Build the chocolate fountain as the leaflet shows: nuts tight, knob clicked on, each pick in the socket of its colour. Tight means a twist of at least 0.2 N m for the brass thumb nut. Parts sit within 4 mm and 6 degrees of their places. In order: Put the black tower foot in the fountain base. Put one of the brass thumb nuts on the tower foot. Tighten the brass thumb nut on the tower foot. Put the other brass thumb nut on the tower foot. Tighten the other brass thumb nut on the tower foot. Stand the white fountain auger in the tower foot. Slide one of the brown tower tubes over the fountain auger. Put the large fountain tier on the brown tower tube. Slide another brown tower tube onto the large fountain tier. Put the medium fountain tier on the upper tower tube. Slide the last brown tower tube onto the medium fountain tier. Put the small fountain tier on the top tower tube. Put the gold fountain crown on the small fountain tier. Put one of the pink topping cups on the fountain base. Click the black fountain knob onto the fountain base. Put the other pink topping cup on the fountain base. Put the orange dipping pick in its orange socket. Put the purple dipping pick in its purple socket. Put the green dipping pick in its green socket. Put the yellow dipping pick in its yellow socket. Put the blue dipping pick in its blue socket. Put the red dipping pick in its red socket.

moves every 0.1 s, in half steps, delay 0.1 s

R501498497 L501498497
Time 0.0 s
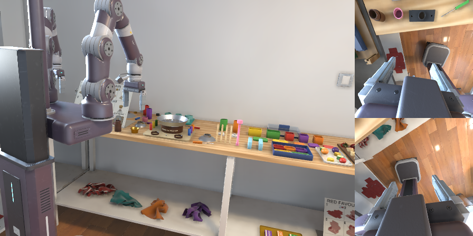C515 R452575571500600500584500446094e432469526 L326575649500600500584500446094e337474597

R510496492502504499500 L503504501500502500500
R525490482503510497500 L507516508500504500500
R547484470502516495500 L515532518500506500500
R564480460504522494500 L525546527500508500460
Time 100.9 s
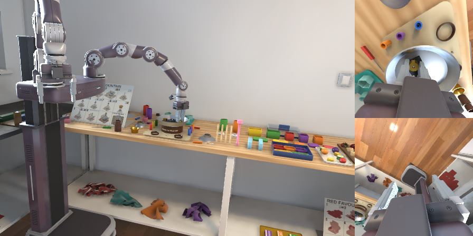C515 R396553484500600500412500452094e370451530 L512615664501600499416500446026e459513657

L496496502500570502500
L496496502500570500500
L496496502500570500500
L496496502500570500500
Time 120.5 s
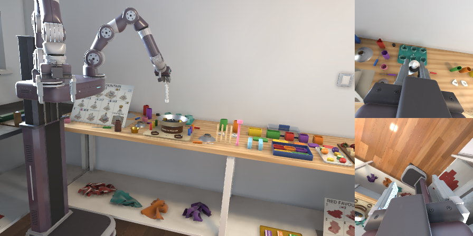C515 R396553484500600500412500452094e371451530 L488556696530563572593497464027e433462651

L550542407492540508500
L544544414492536506500
L536546422494534506500
L525544441494528504500
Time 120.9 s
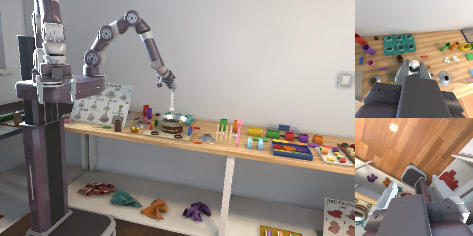C515 R396553484500600500413500452094e371451530 L499565676544568559580500440027e437466644

L512540461496520504500
L505530482
L502518496498504500500
L498508502
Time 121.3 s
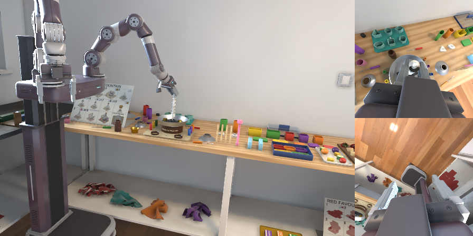C515 R396553484500600500413500452094e371451530 L501572669549570552573501431027e441471641

L498502502
hold
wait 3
L496498502
L496498504
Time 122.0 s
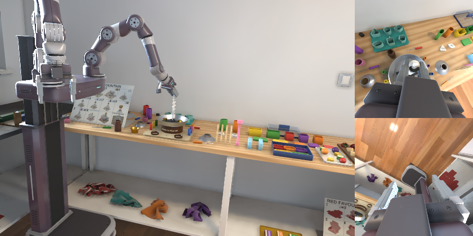C515 R396553484500600500412500452094e371451530 L502573669549570551572500431027e441472641

L496498504
hold
hold
L498502502
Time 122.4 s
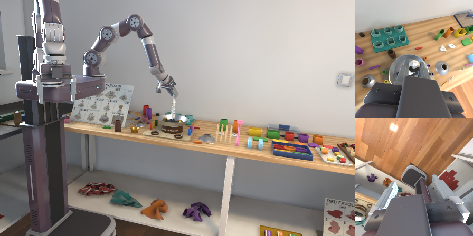C515 R396553484500600500412500452094e371451530 L501573670549570551572500431027e441472641

L498508502502500500500
L498514502
L498516502
L496518502
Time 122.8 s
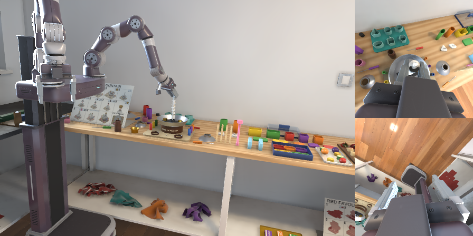C515 R396553484500600500412500452094e371451530 L501576670549570552572501431027e442473641

L496518502
L496520500
L496530500
L498538502
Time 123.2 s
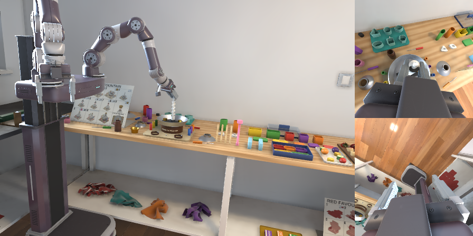C515 R395554484501600500412500452094e371451530 L501577670550568553572500431027e444475641

L498546504496500504500
hold
L496544506
L498538506
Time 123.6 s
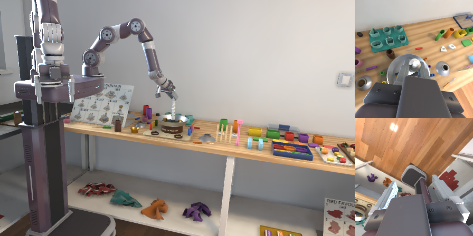C515 R394554484501600500412501452094e371451530 L501579669551568553572500431025e445477641

hold
L498524502496500504513
L500518502
L506500506
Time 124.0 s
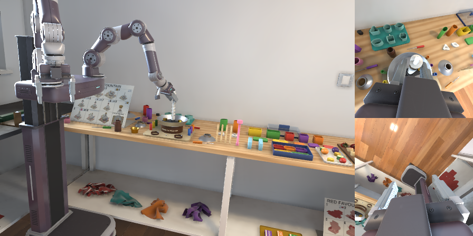C515 R395554484500600500413500452094e371451530 L501582670550568553573501431037e446479641

hold
hold
hold
hold
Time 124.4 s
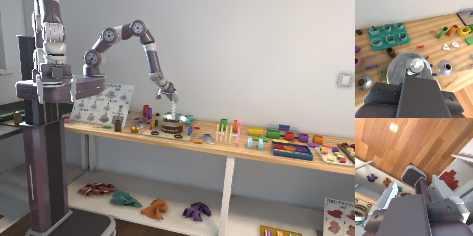C515 R395553484500600500413500452094e370451531 L501582670550569553573500431037e446478641

hold
hold
hold
hold
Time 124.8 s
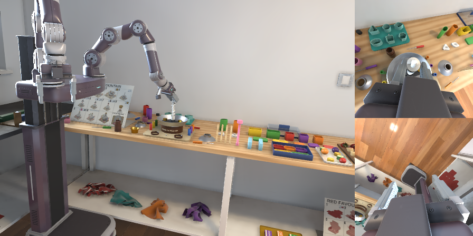C515 R396553484500600500413500452094e371451530 L501582670549569552573500431037e446478641

hold
hold
hold
hold
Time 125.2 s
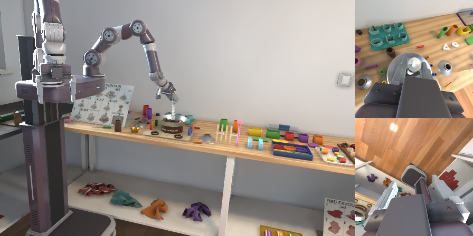C515 R395553484500600500412500452094e370451530 L501582670549569552573500431037e446478641

hold
hold
hold
hold
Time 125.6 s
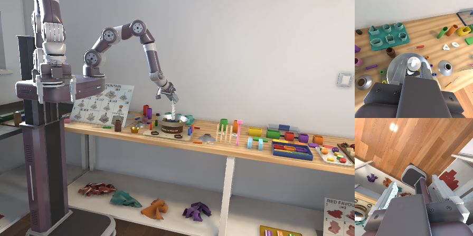C515 R396553484500600500413500452094e371451530 L501582670549569552573500431037e446478641

hold
hold
hold
hold
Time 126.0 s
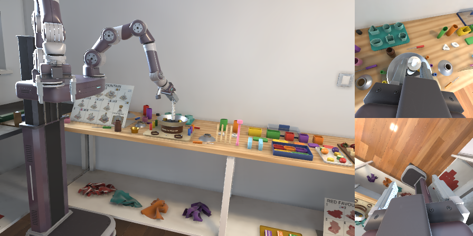C515 R396553484500600500412500452094e371451530 L501582670549569552573500431037e446478641

hold
hold
hold
hold
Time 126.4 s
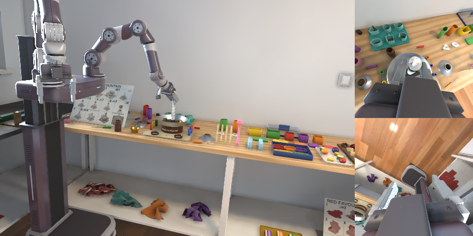C515 R396553484500600500412500452094e371451530 L501582670549569552573500431037e446478641

hold
hold
hold
hold
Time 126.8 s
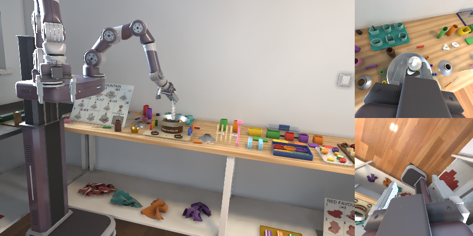C515 R396553484500600500412500452094e371451530 L501582670549569552573500431037e446478641

hold
L498498500
L498498500500500500483
hold
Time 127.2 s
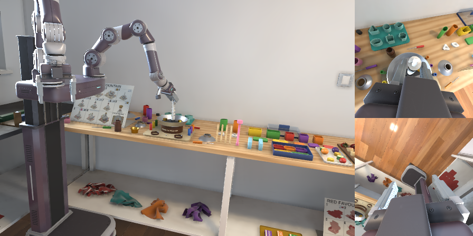C515 R396553484500600500412500452094e371451530 L501582670549569552573500431037e446478641

hold
hold
L498498500500502500494
L496498500
L494494498
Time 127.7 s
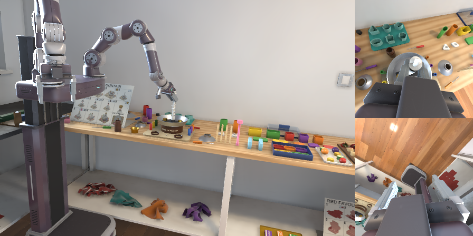C515 R396553484500600500412500452094e371451530 L501582670550569552572501431026e446478641

L494494498
L496496498
hold
hold
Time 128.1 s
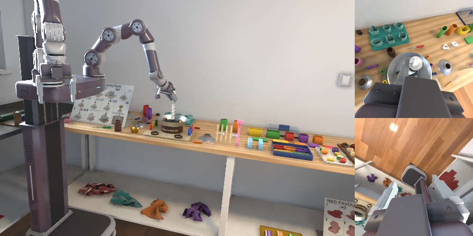C515 R396553484500600500412500452094e371451530 L501581669550569552572501430026e445478641

hold
L498500500
L500506500
L500510500
L500510500
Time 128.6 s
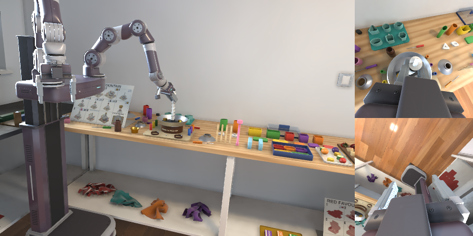C515 R396553484500600500412500452094e371451530 L501582669550569552572501431026e445478641

L498510500
L498510502
L498510502
L498510500
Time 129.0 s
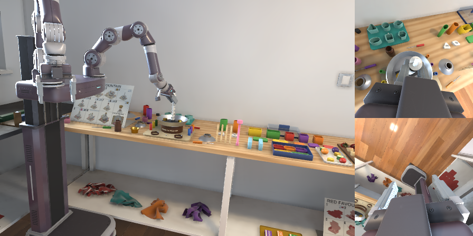C515 R396553484500600500413500452094e371451530 L501585669550569552572501431026e447480641

L496510500
L496510500
L498508500
L498504500
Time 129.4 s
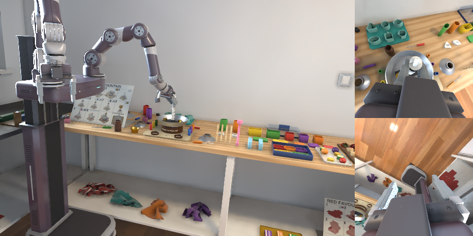C515 R396553484500600500413500452094e371451530 L501587669550569552572500431026e448482641

L498498502
hold
hold
hold
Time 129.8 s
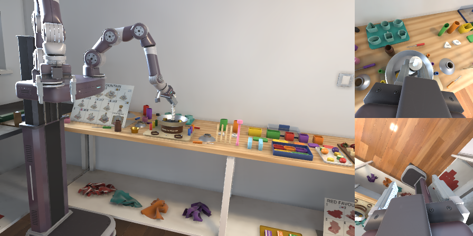C515 R396554484500600500412500452094e371451530 L501587669550569552572500430026e448482641

hold
hold
L498498500500498500512
hold
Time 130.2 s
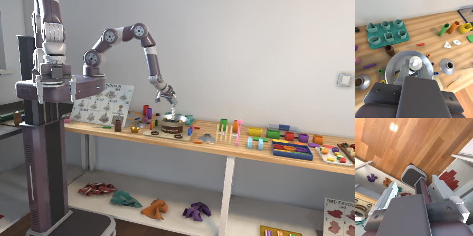C515 R395553484500600500412500452094e370451530 L501586669550569552572500431031e448482641

L498500500500500500500
hold
L498498502
hold
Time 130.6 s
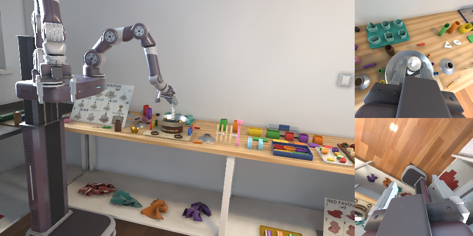C515 R396553484500600500413500452094e371451530 L501587669550569552572500431038e448482641

hold
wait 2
L494492494
L485482489
L477468479
